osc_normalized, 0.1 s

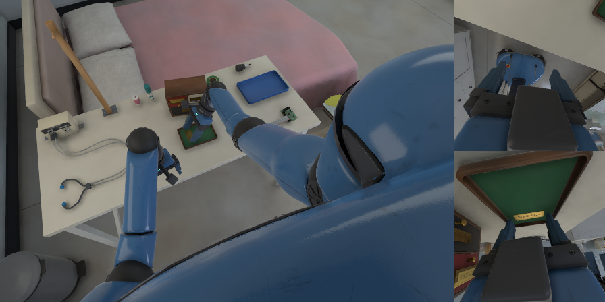R 631 -217 27, 7 58 -81, -99 12 0, 65. L 460 -35 117, 0 0 -100, 0 -100 0, 94. Camera 86 -37 836, 41 -28 -87, -56 -83 0

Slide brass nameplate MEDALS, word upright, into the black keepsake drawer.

[-0.002, 0.001, -0.011, 0.000, 0.000, -0.007, -0.39, 0.000, 0.000, 0.000, 0.000, 0.000, 0.000, -1.00]
